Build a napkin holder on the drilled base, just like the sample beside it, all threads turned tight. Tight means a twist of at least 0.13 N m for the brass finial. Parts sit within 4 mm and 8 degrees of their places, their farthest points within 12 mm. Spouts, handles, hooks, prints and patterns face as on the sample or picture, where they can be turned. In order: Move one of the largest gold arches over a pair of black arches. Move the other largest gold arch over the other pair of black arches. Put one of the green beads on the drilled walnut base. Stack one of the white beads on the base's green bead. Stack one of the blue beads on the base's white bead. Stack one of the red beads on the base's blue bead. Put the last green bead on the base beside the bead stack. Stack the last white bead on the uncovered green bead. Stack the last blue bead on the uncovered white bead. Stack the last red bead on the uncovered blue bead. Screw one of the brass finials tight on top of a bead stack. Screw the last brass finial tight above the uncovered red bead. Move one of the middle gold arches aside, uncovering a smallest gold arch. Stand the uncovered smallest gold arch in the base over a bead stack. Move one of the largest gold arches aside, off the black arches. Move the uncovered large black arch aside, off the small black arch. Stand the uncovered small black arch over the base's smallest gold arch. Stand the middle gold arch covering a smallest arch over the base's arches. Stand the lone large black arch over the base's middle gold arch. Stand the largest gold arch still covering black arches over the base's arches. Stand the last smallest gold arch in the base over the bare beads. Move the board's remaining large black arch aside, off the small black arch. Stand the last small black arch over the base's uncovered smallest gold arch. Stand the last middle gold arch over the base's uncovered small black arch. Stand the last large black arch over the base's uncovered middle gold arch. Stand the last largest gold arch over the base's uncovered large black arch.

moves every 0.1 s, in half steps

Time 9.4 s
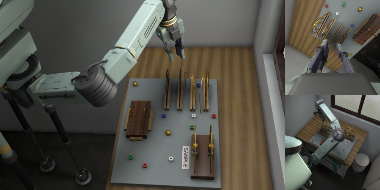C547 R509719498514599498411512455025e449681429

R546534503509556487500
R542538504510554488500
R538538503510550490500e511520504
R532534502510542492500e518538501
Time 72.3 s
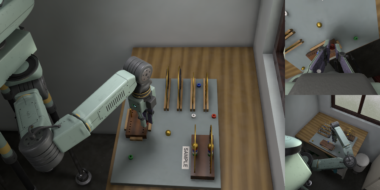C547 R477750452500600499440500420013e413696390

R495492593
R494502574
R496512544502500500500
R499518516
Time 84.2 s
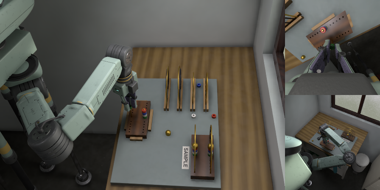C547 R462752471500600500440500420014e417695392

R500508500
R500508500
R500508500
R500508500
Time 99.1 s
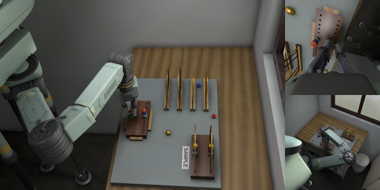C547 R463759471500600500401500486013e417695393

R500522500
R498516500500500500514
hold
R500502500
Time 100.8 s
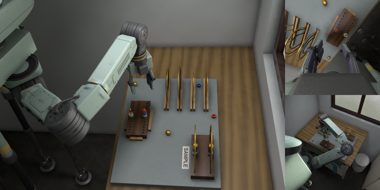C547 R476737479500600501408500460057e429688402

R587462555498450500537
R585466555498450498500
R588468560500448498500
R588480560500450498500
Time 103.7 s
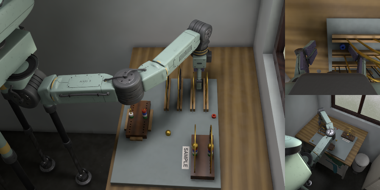C547 R533771518500600500488500401094e467713456

R500500500500500500460
R500500500500500500460
R500500500500500500460
R500500500500500500460
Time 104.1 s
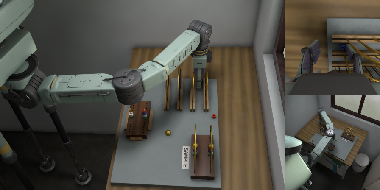C547 R533771518500600500488500401072e467713456

R500500500500500500460
R500500500500500500460
R500500500500500500460
R500500500500500500464
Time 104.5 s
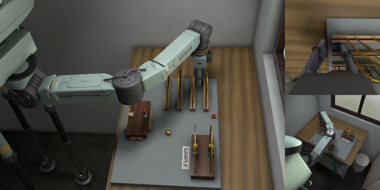C547 R533771518500600500488500401036e467713456

hold
hold
hold
hold
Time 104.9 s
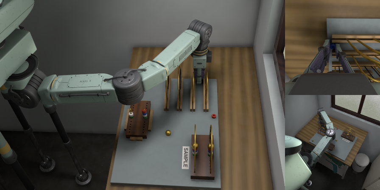C547 R533771518500600500488500401015e467713456

hold
hold
hold
R500496500
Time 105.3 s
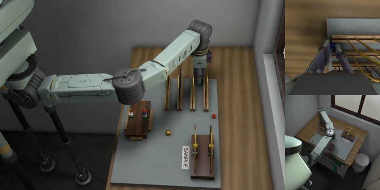C547 R533771518500600500488500401014e467713456

R501482504
R501464506
R497438506
R494416501
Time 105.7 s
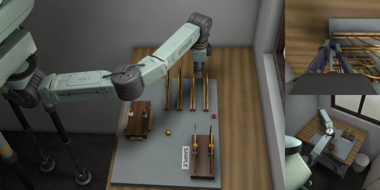C547 R533761519500600500488500401014e467709457

R484400499
R470400496
R451408493
R434422485
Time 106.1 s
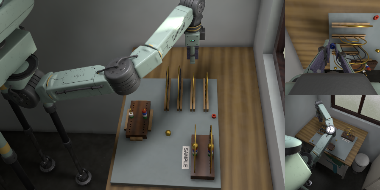C547 R524740517501600500488500401014e464698454

R419440474
R411454463
R412470449
R412482438
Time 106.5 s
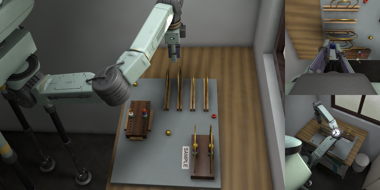C547 R506731508502600500488500401014e458692437

R415494433
R416504427
R419514425
R420522428e437504417
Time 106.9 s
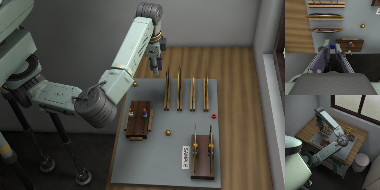C547 R488732493501600500488500401014e447692418

R422534430e426496419
R423542432e425506423
R427550435e432526430
R430556440502500502500e433536436
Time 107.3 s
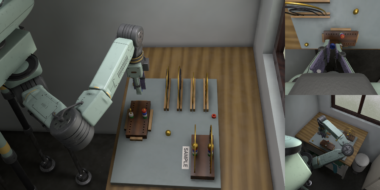C547 R471742479501600500488500401014e431694402

R440552450
R455542461
R477530479
R493524495
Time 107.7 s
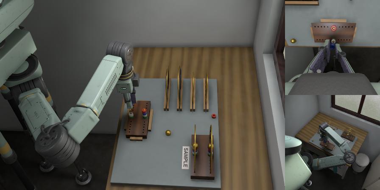C547 R463750472500600500488500401014e421700393

R500514500
hold
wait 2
R498500498
R494502497
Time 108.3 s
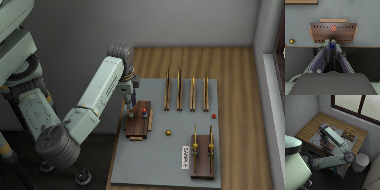C547 R463751472500600500488500401014e420701392

R494504497
R496506497
R496506497
R498508498
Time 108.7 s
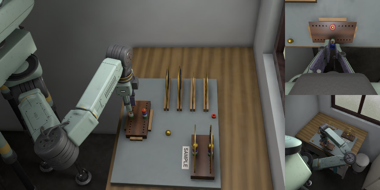C547 R462752471500600500488500401014e419702392

R500508500
R500508500
R500508500
R500508500
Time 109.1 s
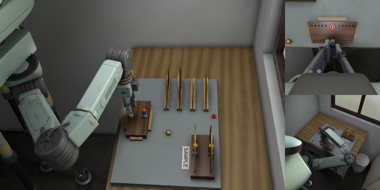C547 R462754471500600500488500401014e419703392

R502508500
R500508500
R500500500
hold
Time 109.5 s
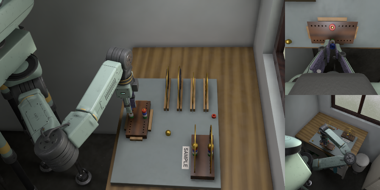C547 R462755471500600500488500401014e419703391

hold
hold
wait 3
R502502500
hold
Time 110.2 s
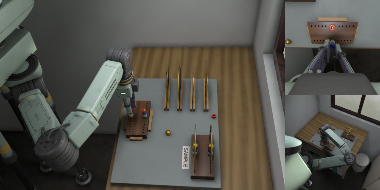C547 R462755471500600500488500401014e420703392

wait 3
R498500502
R498500500
hold
hold
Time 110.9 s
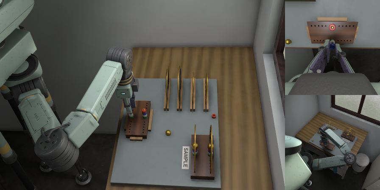C547 R462755471500600500488500401014e419703391

hold
R500500498
R502500498
R502500500
R502502502
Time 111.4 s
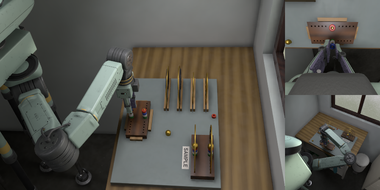C547 R462755471500600500488500401014e419703391

R500504500
R498504500
hold
hold
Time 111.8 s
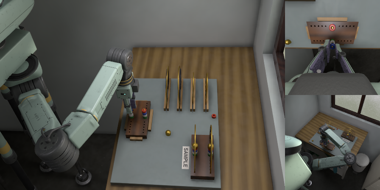C547 R462756471500600500488500401014e419704391

R500512500
R500522500
R500520500
R500514500500500500513
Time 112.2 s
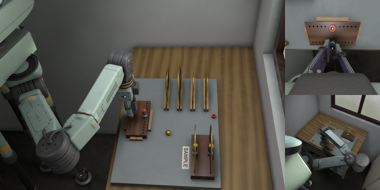C547 R462759471500600500488500401014e420705391

R500510500
hold
hold
R500496500
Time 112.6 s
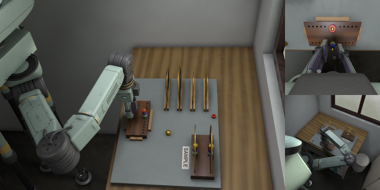C547 R462760471500600500488500401028e420706391

R500484500
R502468500500502500506
R506450499500512500500
R518438499500524500500
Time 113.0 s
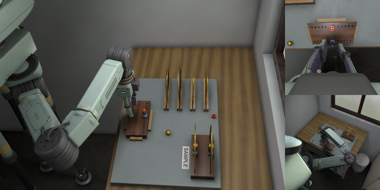C547 R463752471500600500482500402034e420702392

R545436498500538500500
R571446499500548500500
R590458499500554500500
R600470499500556500500
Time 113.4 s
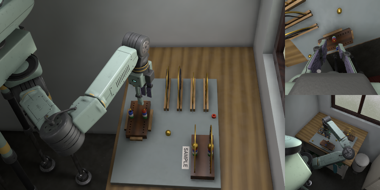C547 R479741470500600500448500414034e425693397

R602484497500556500500
R604494498500556500500
R604504498498556498500
R604510498498556498500
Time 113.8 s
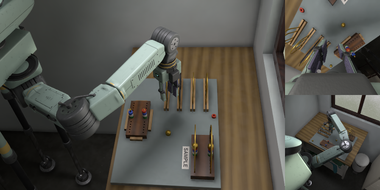C547 R499739470499600500420499440034e436690407

R602518497500556498500
R604524498500558498500
R598532498498556498500
R596542498498556498500
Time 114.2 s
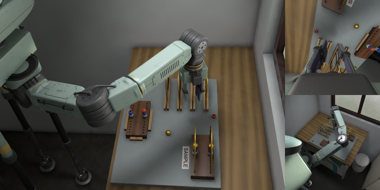C547 R521744470499600501403499478034e447692419

R590556499498556498500
R578564499498552498500
R555570500498546498500
R529564499498534498500
